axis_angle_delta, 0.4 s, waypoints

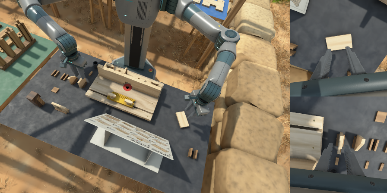R 606 -235 915, 0 1 -100, -18 -98 -1, 33. L 704 453 931, 0 0 -100, -93 -38 0, 40. Base. Camera 1116 159 1748, -49 3 -87, -18 98 13

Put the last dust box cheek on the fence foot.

right position: 0.1 -0.7 -5.8; rotation: -0.81 -0.35 0.47 0.5
left position: 0.0 0.1 -0.1
base: 0.0 0.0 0.0
